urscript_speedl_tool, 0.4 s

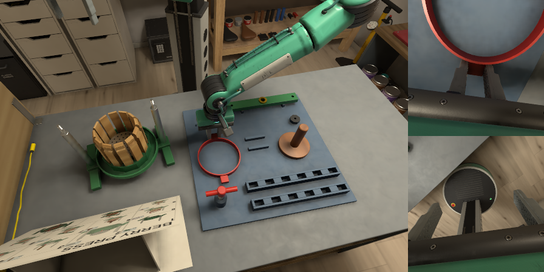R -377 354 666, 0 100 0, -95 0 30, 110. L 24 657 452, 0 100 1, -98 0 -17, 23. Base. Camera 684, -1 83 56, 100 2 0

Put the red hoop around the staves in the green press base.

speedl(in_tool([0.000, 0.000, 0.000, 0.00, 0.00, 0.00]), a=5) # right
rq_move(0) # right
speedl(in_tool([0.004, 0.004, -0.083, 0.00, 0.00, 0.00]), a=5) # left
rq_move(225) # left
set_base([0.000, 0.000, 0.000])
